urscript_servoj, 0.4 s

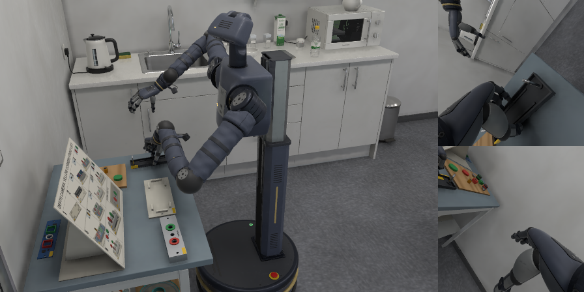R joints 29 106 -51 134 26 -25 55, 439 -380 123, 33 -14 -93, 89 36 27, 96, tips 15 -12 123, 21 106 124, 4 106 125, -13 107 122, -28 104 102. L joints 50 24 -74 117 40 -65 -7, 419 -61 17, 34 2 -94, -7 100 0, 32, tips 15 -14 124, 14 -78 125, 6 -43 69, -9 -40 61, -21 -40 55. Torso joints 660. Base. Camera 444 1485 897, -18 -86 -48, -98 22 -2
servoj([0.5006, 1.8572, -0.8945, 2.3422, 0.4603, -0.4409, 0.9686]) # right
rq_move(0) # right
set_thumb([0.015, -0.012, 0.123]) # right
set_index([0.021, 0.106, 0.124]) # right
set_middle([0.004, 0.106, 0.125]) # right
set_ring([-0.013, 0.107, 0.122]) # right
set_little([-0.028, 0.104, 0.102]) # right
servoj([0.8738, 0.4162, -1.2938, 2.0412, 0.7028, -1.1351, -0.1251]) # left
rq_move(170) # left
set_thumb([0.015, -0.014, 0.124]) # left
set_index([0.014, -0.078, 0.125]) # left
set_middle([0.006, -0.043, 0.069]) # left
set_ring([-0.009, -0.040, 0.061]) # left
set_little([-0.021, -0.040, 0.055]) # left
set_torso([0.660])
set_base([0.000, 0.000, 0.0000])

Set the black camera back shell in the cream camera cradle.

servoj([0.5009, 1.8571, -0.8942, 2.3434, 0.4601, -0.4423, 0.9688]) # right
servoj([0.8796, 0.4880, -1.1882, 2.1941, 0.6712, -1.3138, 0.1143]) # left
rq_move(209) # left
set_thumb([0.017, -0.044, 0.117]) # left
set_index([0.018, -0.049, 0.118]) # left
set_middle([0.006, -0.043, 0.065]) # left
set_ring([-0.010, -0.041, 0.058]) # left
set_little([-0.021, -0.041, 0.053]) # left
